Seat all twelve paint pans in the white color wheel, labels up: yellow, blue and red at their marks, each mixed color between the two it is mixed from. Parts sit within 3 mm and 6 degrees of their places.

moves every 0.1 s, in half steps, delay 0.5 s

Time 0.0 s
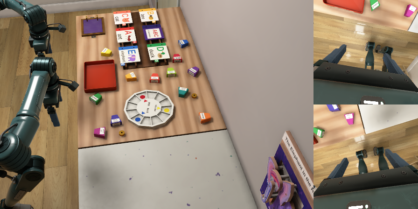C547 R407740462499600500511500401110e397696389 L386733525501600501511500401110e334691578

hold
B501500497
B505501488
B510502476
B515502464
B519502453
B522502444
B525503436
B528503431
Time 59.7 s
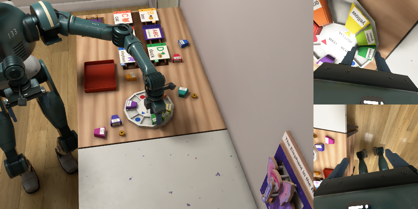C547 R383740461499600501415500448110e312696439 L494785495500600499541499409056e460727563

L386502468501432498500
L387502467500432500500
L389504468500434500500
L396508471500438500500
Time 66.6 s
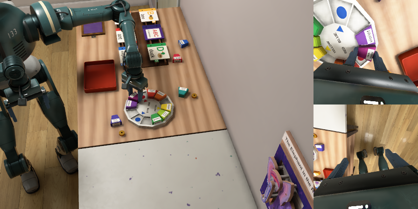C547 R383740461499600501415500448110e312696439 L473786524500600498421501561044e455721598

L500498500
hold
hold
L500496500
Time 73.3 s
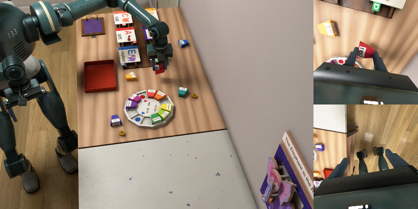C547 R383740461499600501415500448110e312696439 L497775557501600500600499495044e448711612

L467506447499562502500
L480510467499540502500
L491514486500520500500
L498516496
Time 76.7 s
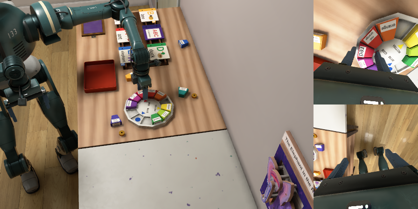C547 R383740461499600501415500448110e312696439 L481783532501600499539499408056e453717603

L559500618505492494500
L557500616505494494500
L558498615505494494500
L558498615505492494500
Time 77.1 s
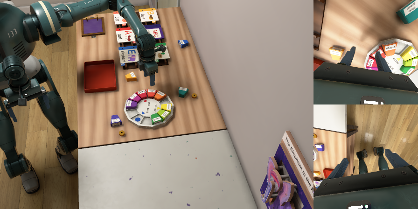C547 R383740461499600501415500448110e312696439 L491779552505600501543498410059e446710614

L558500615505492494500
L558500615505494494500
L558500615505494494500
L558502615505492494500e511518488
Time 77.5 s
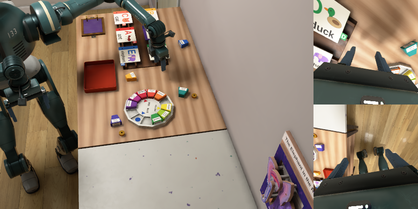C547 R383740461499600501415500448110e312696439 L504779577509600504548499412059e441706620

L556506611505492494500e520530480
L550508596504494495500e527528468
L537510571504496495500e529524469
L523512543
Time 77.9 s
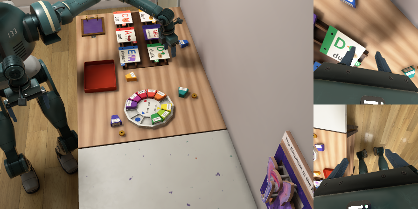C547 R383740461499600501415500448110e312696439 L517779602513599508552500415059e441706621

L511512518
L504508505
L502504501
hold
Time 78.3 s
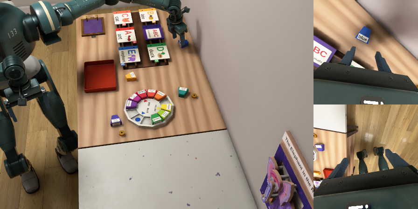C547 R383740461499600501415500448110e312696439 L528780625516598511557500418059e446712615

L501502498
hold
hold
hold
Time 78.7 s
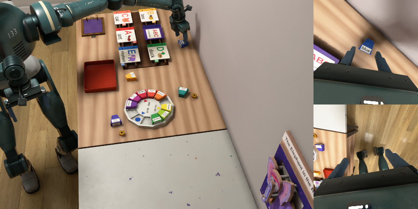C547 R383740461499600501415500448110e312696439 L530782629517598512557500418059e448713613

L498506499500498500500
L497514500
L497524500
L499528502
L500524500
L500518500500500500496
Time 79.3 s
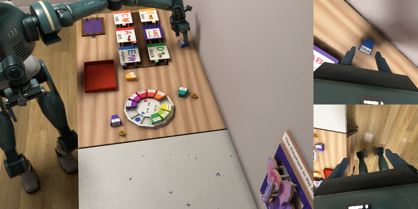C547 R383740461499600501415500448110e312696439 L530782628517598512557500418059e448713612

L500510500
L500504500500500500496
L500502500
L500502500500500500496
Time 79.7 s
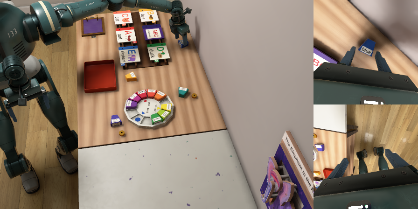C547 R383740461499600501415500448110e312696439 L530788629517598512558500418059e449715611

hold
L500500500500500500496
hold
L500500500500500500496
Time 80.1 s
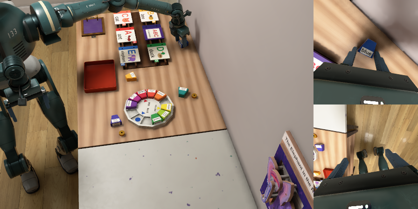C547 R383740461499600501415500448110e312696439 L530790629517598512558500418051e449715610

hold
hold
L500490500
L500476497
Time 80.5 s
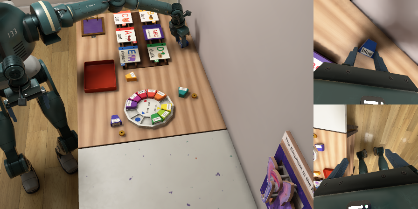C547 R383740461499600501415500448110e312696439 L530790629517598512558500418046e449715610

L494452491500498500500
L490436480500496500500
L479442449500494500500
L467464417500490500500
L457484394500488500500
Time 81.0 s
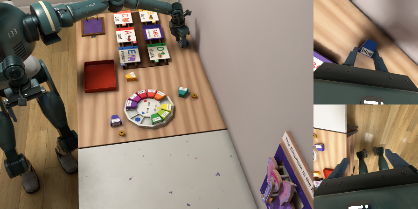C547 R383740461499600501415500448110e312696439 L530787628517598512558500418046e448714611

L452496385500486500500
L449502378500486500500
L449502376499484502500e508510493
L449502376499484502500
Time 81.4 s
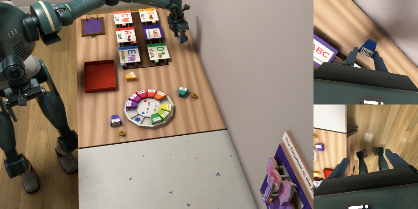C547 R383740461499600501415500448110e312696439 L525776618516598513562500421046e443708619

L449502378500486500500
L448502380500486500500
L451502377498484499500
L451502377500484500500
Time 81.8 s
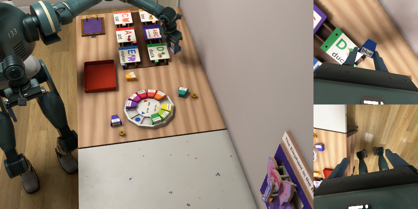C547 R383740461499600501415500448110e312696439 L514775592515598515570500428046e442706620

L449502378500484500500
L449500378500486500500
L449500376499486502500
L451502377500486500500
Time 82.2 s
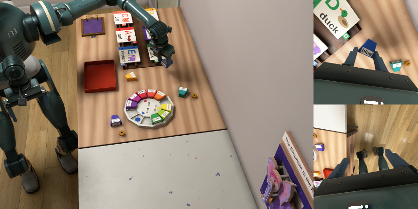C547 R383740461499600501415500448110e312696439 L503775566514598516577500436046e447711613

L449500378500484500500
L449500378498484499500e522528396
L451500380498486499500
L453502384500488500500
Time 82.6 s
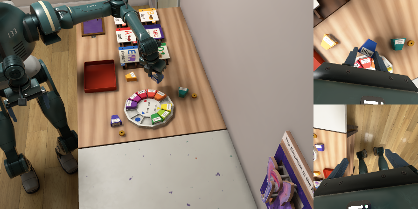C547 R383740461499600500415500448110e312696439 L492775539511598518584500445046e455719598

L457504394500488500500
L467506422498490499500
L480510454498494499500
L491514478
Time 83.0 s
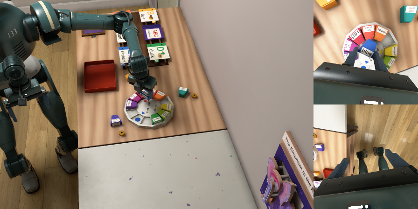C547 R383741461499600500415500448110e312696439 L481775513509598519589500455046e460726576

L498516493
L500514500
L499512502
hold
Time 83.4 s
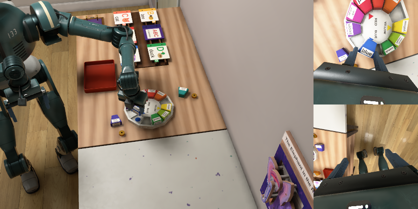C547 R383740461499600501415500448110e312696439 L474777496508598519592500462046e459729559

L500504500
hold
hold
hold
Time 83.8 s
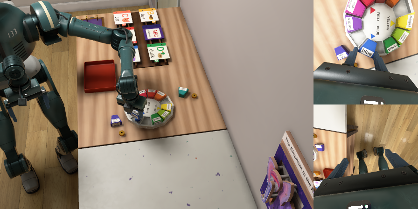C547 R383740461499600501415500448110e312696439 L473780495508598519592500462046e459731559

L500504500
L502508501499500502500
L502514501
L500518500499500502500
L497520500
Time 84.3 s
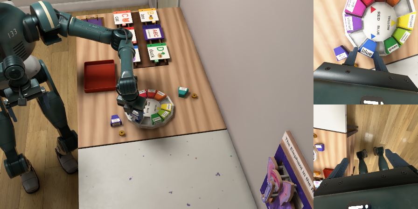C547 R383740461499600501415500448110e312696439 L473780495508598519592500462046e459731559

L499518502
L502516501
L500514500
L500508500
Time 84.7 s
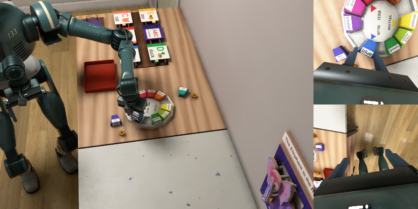C547 R383740461499600501415500448110e312696439 L474783495507598518592501462046e458732559

hold
hold
L500500500500500500512
L500498500
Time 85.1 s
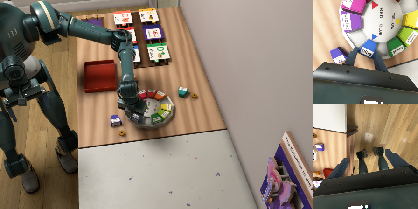C547 R383740461499600501415500448110e312696439 L473787495507598518592501462046e458733559

L500492500
L497482500497504500500
L486472499496518502500
L473468499495536504500
L457478500490558507500
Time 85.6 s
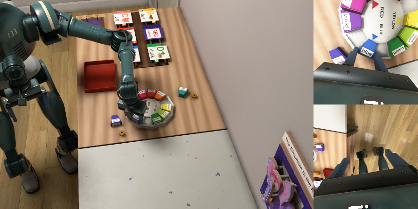C547 R383740461499600501415500448110e312696439 L473787495507598518592501462053e458733559

L443492499489574512497
L434500500489582514500
L434504500491580516500
L448508503493564512500
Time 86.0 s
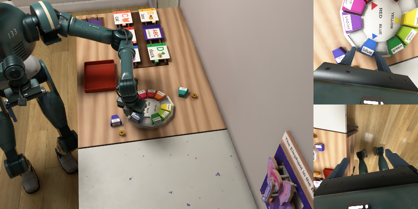C547 R383740461499600501415500448110e312696439 L471782495508599515588500453058e459731562

L460510503496546509500
L479508501500524507500
L493506500500508503500
L500504500
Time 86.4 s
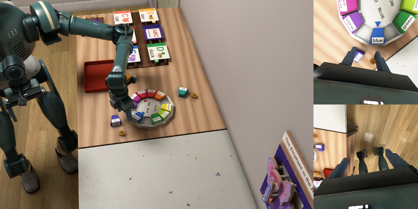C547 R383740461499600501415500448110e312696439 L459781495505600503551500414055e459731569

L500502500500500500500
hold
hold
L500506500
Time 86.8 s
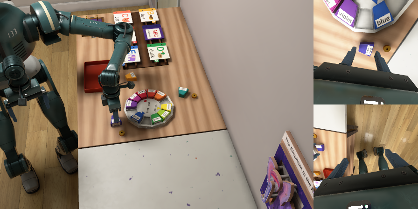C547 R383740461499600501415500448110e312696439 L452782495500600500523500403055e459731570

L500514500
L500524500
L500528500
L500524500
L500516500500500500496
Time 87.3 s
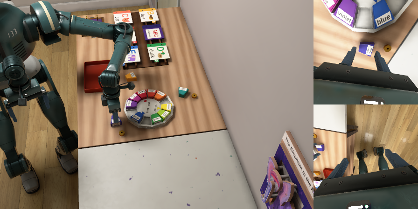C547 R383740461499600501415500448110e312696439 L452783495500600500523500403055e459732570

L500510500
L498506499500500500496
hold
L500500500500500500496
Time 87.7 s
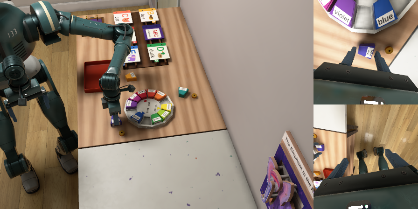C547 R383740461499600501415500448110e312696439 L452788495500600500523500403055e459733570

hold
L500500500500500500496
L500498500
L500490500
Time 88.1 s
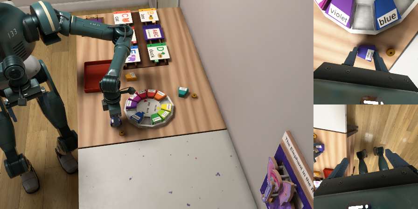C547 R383740461499600501415500448110e312696439 L452790495500600500523500403047e459734570

L500476500
L502456501500504500500
L505440504500510500500
L514450508499530502500
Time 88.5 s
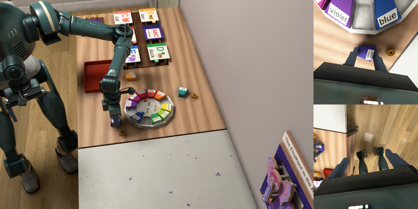C547 R383740461499600501415500448110e312696439 L452790495500600500523500403044e459734570

L526470512499552502500
L534488518502574501500
L539496522500588500500
L542500524499594502500
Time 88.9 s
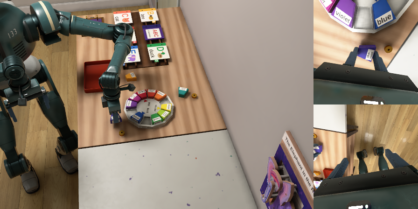C547 R383740461499600501415500448110e312696439 L452781496500600500520500402044e459731570

L542500524500592503500
L541500522502590501500
L538500519500586500500
L528504516500564500500
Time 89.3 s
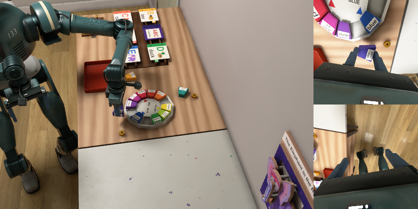C547 R383740461499600501415500448110e312696439 L459777499500600500469500405044e460728574

L519508512500542500500
L509510504500520500500
L502510501500506500500
L500510500
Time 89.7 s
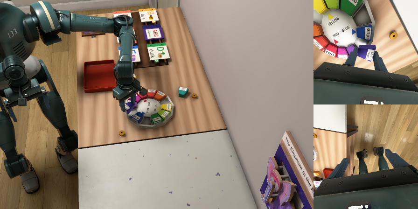C547 R383740461499600501415500448110e312696439 L468777504500600500417500444044e460727578

L500508500
L500506500
hold
hold
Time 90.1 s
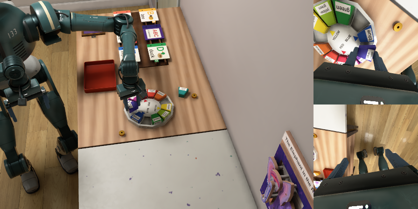C547 R383740461499600501415500448110e312696439 L470779505500600501408500461044e459727580

hold
L498504499498502499500
L498512499497502498500
L497518500
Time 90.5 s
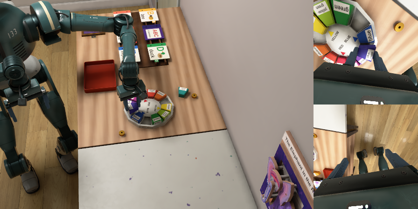C547 R383740461499600501415500448110e312696439 L470781505500600500408500461044e459727580

L497522500
L500522500
L500520500
L500516500
L500510500
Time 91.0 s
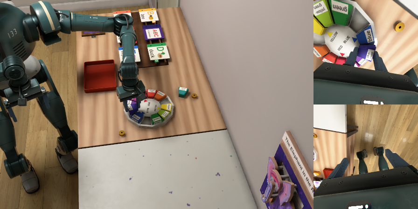C547 R383740461499600501415500448110e312696439 L470783505501600499408501462044e459727580

L500506500
hold
hold
L500502500500500500512
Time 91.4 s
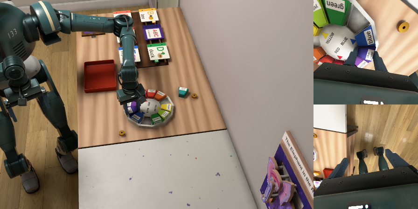C547 R383740461499600501415500448110e312696439 L470787505501600499408501462044e459729580

L500500500
L500492500
L502480501
L515466507498494499500
L531460516497486498500
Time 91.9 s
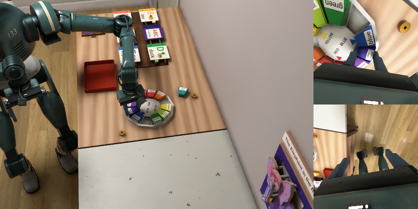C547 R383740461499600501415500448110e312696439 L470788505502600499408501462045e459729580

L560470533494472498500
L588486549492460497500
L606496558492454494500
L611498562492450494500
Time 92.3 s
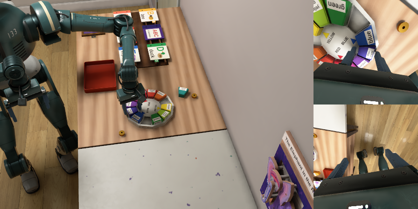C547 R383740461499600501415500448110e312696439 L471784506502600499408501460056e459728581

L613500563492448491500
L613502563493450490500
L613504563494450491500
L607506561494454491500e504494491
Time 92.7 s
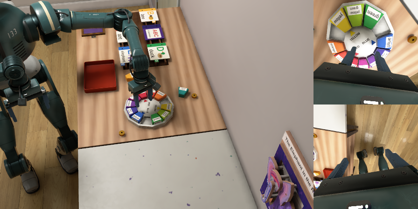C547 R383740461499600501415500448110e312696439 L488780515506600494422501437056e458724588

L585508550497462490500e502500487
L560506533499474492500e502504487
L531510516499486494500
L512508504500494497500
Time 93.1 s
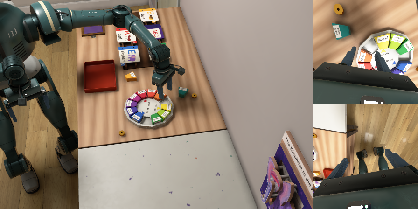C547 R383740461499600501415500448110e312696439 L513780529513599492451500413056e457723591

hold
hold
hold
L500508500
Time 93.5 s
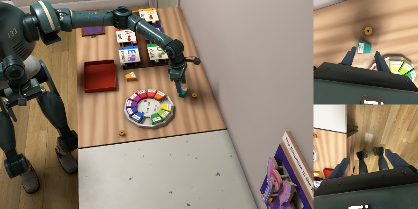C547 R383741461499600501415500448110e312697439 L526782537520598494470500404056e458723588

L502516501500498500500
L502524501
L500526500
L501524498
L500518500500500500496
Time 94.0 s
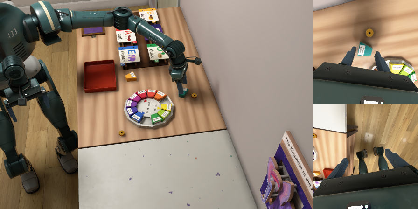C547 R383740461499600501415500448110e312696439 L527782537520598494471500404056e458724588

L500510500
L500504500500500500496
L500502500
L500502500500500500496
